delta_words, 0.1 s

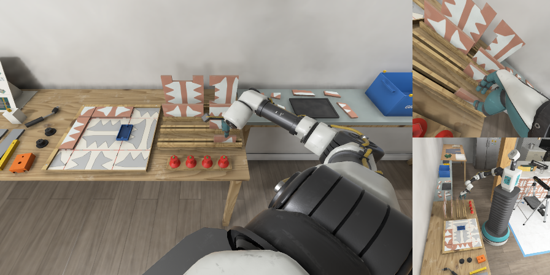R 84 617 548, 0 100 0, 0 0 100, 22, tips 15 28 125, 24 65 126, 7 66 125, -10 40 66, -21 39 59. Base. Head -40 50. Camera 706, 0 77 64, 100 0 0

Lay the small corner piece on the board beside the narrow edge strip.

R down 3 tipaway 0 close 1t500500500m500500500r500500500l500500500 B500500500
